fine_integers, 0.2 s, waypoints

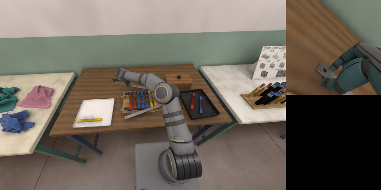R 617 227 58, 0 -1 -100, 96 -27 0, 7, tips 13 24 104, 13 51 105, 5 37 56. Base. Head -4 50. Camera 17 154 635, 64 -5 -77, -7 -100 0
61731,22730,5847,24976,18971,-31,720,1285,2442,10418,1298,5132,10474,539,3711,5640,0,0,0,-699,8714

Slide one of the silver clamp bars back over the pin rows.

59035,23308,6676,23833,20381,-36,0,1419,4257,9814,1592,3393,9794,535,3707,5531,-34,11,2,-712,8706
